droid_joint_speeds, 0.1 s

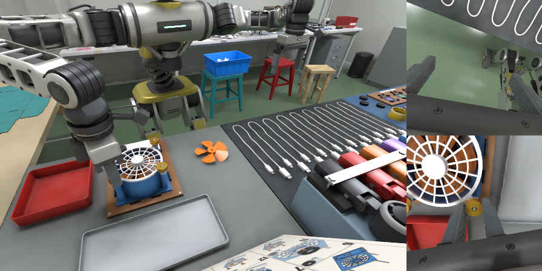R joints 98 59 -104 101 -87 83 124, 445 -294 895, 0 0 -100, 99 13 0, 24. L joints 123 100 -106 132 -83 106 -146, 266 381 972, 0 0 -100, 0 -100 0, 110. Torso joints 367. Base. Camera 789 -259 1223, -70 38 -60, 47 88 0

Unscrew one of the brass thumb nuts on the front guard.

[-0.07, 0.01, 0.11, 0.00, -0.04, 0.05, -2.12, 1.00, 0.00, -0.01, 0.00, -0.01, 0.01, 0.01, 0.00, 0.00, -0.004, 0.000, 0.000, 0.00]
